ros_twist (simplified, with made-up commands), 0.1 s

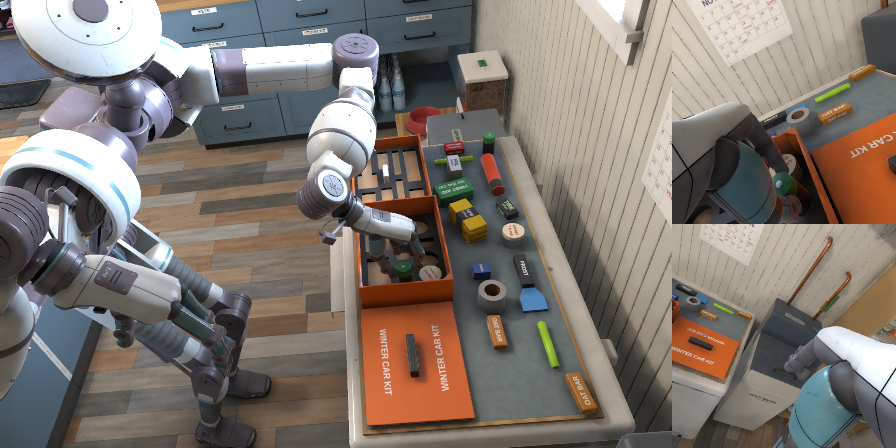R 427 -503 417, 0 -1 -100, 100 0 0, 119, tips 21 -14 152, 30 130 154, 6 130 155. L 675 -70 89, 19 -10 -98, -96 -24 -16, 14, tips 22 -34 153, 24 -81 154, 8 -56 79. Base. Camera 801 -865 1018, -22 69 -69, 97 19 -13

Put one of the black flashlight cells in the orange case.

right_twist: {linear: {x: 0.000, y: 0.000, z: 0.000}, angular: {x: 0.00, y: 0.00, z: 0.00}}
right_gripper: {position: 0.119}
right_thumb: {thumb_x: 0.000, thumb_y: 0.000, thumb_z: 0.000}
right_index: {index_x: 0.000, index_y: 0.000, index_z: 0.000}
right_middle: {middle_x: 0.000, middle_y: 0.000, middle_z: 0.000}
left_twist: {linear: {x: -0.007, y: 0.007, z: -0.003}, angular: {x: 0.02, y: 0.01, z: 0.02}}
left_gripper: {position: 0.000}
left_thumb: {thumb_x: 0.000, thumb_y: 0.000, thumb_z: 0.000}
left_index: {index_x: 0.000, index_y: 0.000, index_z: 0.000}
left_middle: {middle_x: 0.000, middle_y: 0.000, middle_z: 0.000}
cmd_vel: {linear: {x: 0.000, y: 0.000}, angular: {z: 0.00}}
